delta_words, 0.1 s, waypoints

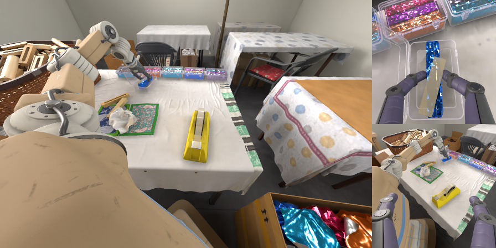R 161 32 90, -61 51 61, 74 8 67, 126, tips 0 -74 146, 0 74 147. L -251 368 720, 12 85 51, 96 4 -29, 23, tips 0 19 146, 0 -20 147. Camera 418, 0 73 68, 100 0 0

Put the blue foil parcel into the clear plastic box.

R right 1 tipaway 0 L down 10 near 1 tipaway 0 close 15t500495498i500508498
